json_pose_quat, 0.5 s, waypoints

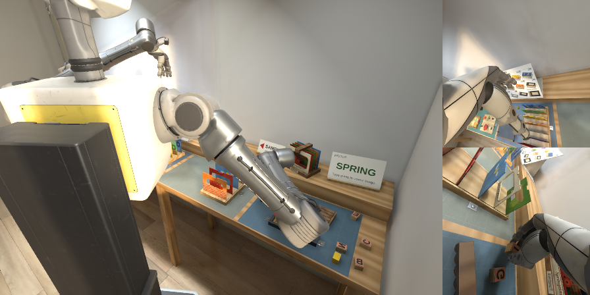R 472 -484 61, 20 -23 -95, 82 57 4, 18, tips 15 32 134, 26 65 136, 6 67 135, -11 44 63. L 689 56 523, 0 0 -100, -100 0 0, 104, tips 9 10 133, 25 -112 135, 6 -113 135, -11 -113 131. Base. Camera -435 -365 701, 88 11 -45, 11 -99 -3
{"right": {"position": [0.472, -0.484, 0.061], "rotation": [0.144, 0.461, 0.874, -0.054], "gripper": 0.018, "thumb": [0.015, 0.032, 0.134], "index": [0.026, 0.065, 0.136], "middle": [0.006, 0.067, 0.135], "ring": [-0.011, 0.044, 0.063]}, "left": {"position": [0.689, 0.056, 0.523], "rotation": [0.000, 0.707, -0.707, -0.002], "gripper": 0.104, "thumb": [0.009, 0.010, 0.133], "index": [0.025, -0.112, 0.135], "middle": [0.006, -0.113, 0.135], "ring": [-0.011, -0.113, 0.131]}, "base": [0.000, 0.000, 0.000]}

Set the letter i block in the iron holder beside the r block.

{"right": {"position": [0.383, -0.449, 0.073], "rotation": [0.107, 0.787, 0.597, -0.113], "gripper": 0.004, "thumb": [0.018, 0.058, 0.125], "index": [0.023, 0.049, 0.130], "middle": [0.006, 0.056, 0.130], "ring": [-0.011, 0.047, 0.060]}, "left": {"position": [0.689, 0.057, 0.523]}}
